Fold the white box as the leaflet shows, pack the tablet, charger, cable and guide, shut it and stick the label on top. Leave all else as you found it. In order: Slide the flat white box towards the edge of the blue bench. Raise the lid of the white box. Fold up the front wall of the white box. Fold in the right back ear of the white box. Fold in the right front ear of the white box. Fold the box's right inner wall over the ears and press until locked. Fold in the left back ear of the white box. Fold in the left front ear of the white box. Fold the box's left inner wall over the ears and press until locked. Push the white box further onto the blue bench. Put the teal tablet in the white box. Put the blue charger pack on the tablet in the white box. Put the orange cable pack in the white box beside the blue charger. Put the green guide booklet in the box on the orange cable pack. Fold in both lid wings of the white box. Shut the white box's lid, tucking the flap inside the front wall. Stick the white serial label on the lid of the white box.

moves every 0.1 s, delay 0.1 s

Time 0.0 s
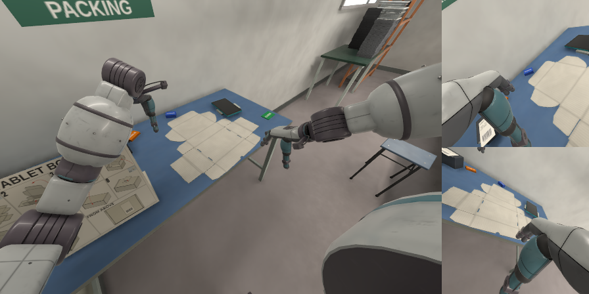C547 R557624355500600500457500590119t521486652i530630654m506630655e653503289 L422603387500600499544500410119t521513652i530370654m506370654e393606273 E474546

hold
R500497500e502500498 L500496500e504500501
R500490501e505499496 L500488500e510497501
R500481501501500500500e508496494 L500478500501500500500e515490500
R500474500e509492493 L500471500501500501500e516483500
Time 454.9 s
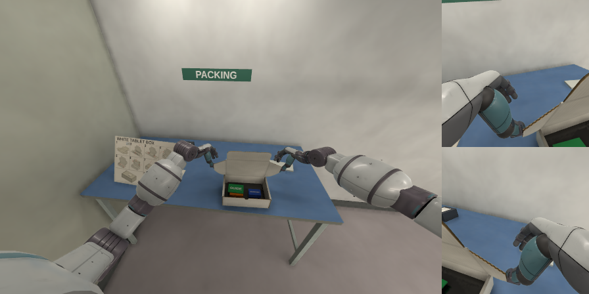C536 R585652412456589514511490599060t521518653i530598654m506598655e640588271 L489652419545589507495511401061t521482653i530401654m506401654e402645299 E517536

hold
L500499499
Lt501502501
R500500500
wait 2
R499500499 L501500498
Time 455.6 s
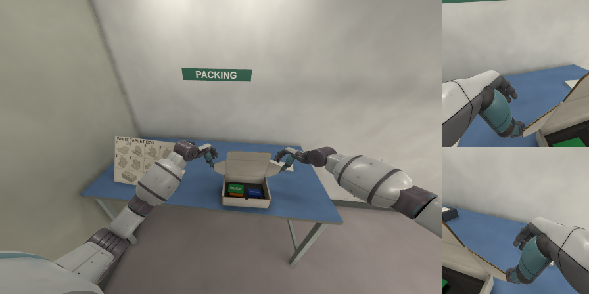C536 R585652412456589514511490599060t521518654i530598654m506598655e640588271 L489652419545589507495511401062t521483654i530401654m506401654e402645299 E517536

R498501497t501498499 L502500497t502500499
R497501495e503497497 L503501494
R496501493 L505501492
R494500491t501497500 L506501490t502500500
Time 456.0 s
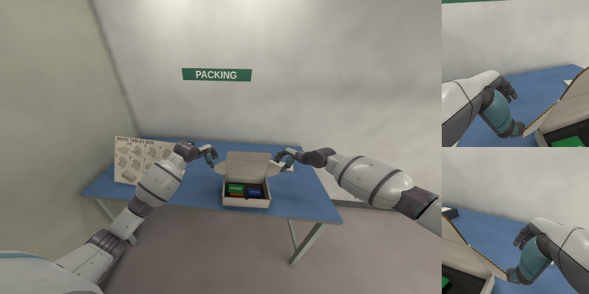C536 R584653411457589514511490599059t521519653i530598654m506598655e641588270 L489652418545589507495511401061t521483653i530401654m506401654e402645298 E517536

R491502490 L506501490
R491502491 L507502490
R490501492 L508501490
R491501492t502498501 L507501491
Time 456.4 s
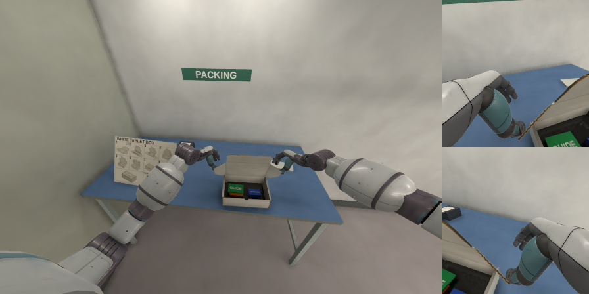C536 R581653407457589514510490599060t520518653i530598654m506598655e642588268 L492652414545589507495511401059t522481653i530401654m506401654e402647296 E517536

R491501493t503498501 L507501492t501502501
R494501495 L506501495t501503501
R496501497 L504500497
Lt501504500
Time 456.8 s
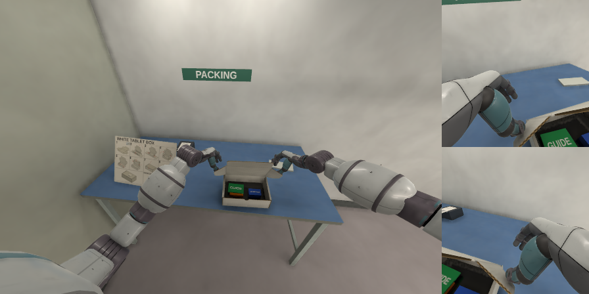C536 R578653405457589514511490599059t521519653i530598654m506598655e643589267 L495652411545589507495511401059t521481653i530401654m506401654e403648295 E517536

Rt503496500
Lt502504500
hold
Lt502504500
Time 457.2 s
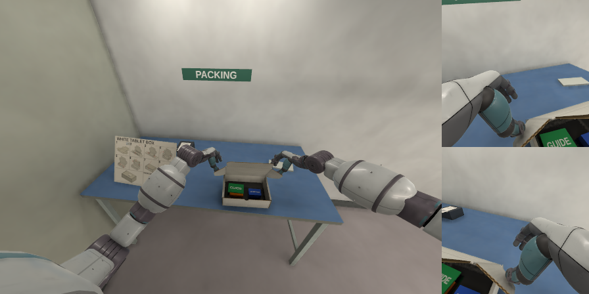C536 R578653405457589514510490599060t521518653i530598654m506598655e643589266 L495652411545589507495511401060t521482653i530401654m506401654e403648295 E517536

R498500499503499499500 L500500499502501500500
R498499500505498497500 L500499499505503501500t502504500
R498498500509496496500t502496501 L500498499509505503500
R499496500513494494500e504502493 L500496500513506504500
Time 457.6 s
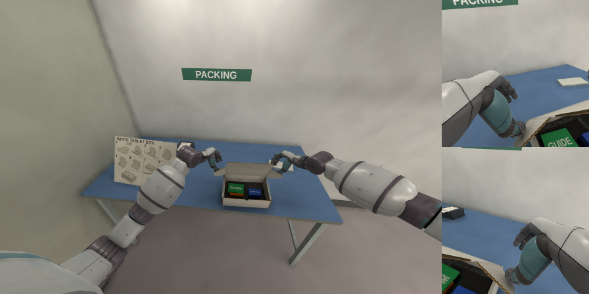C536 R578652405459589517508485599060t522517653i530598654m506598655e643589266 L495652411544589510492515402060t522482653i530401654m506401654e402648294 E517536

R499496500515492493500 L500495501516507505500
R500495500515492493500t500497500 L500495501517508505500
R501496501516492493500t499498500 L499496501517508505500t499504500
R500496501516492493500 L499496501517508505500
